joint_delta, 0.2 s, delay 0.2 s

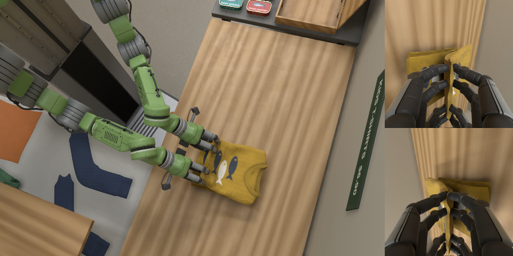R joints -7 -10 43 74 26 -77 -166, 636 -114 928, 65 15 -75, -73 -18 -66, 0, tips 18 -10 144, 18 6 142, -18 8 143, -18 -9 144. L joints -33 10 16 83 122 95 16, 609 -3 929, 65 15 -75, 73 18 67, 3, tips 18 12 145, 18 -7 142, -18 -7 143, -18 12 145. Torso joints 766. Base. Camera 865 -171 2052, -30 15 -94, 81 56 -17

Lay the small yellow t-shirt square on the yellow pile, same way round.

R507455481532492557469500t500525485i500469479m500467477r500535477 L475468484516488462558497t500474485i500532479m500531479r500462475 B500500500
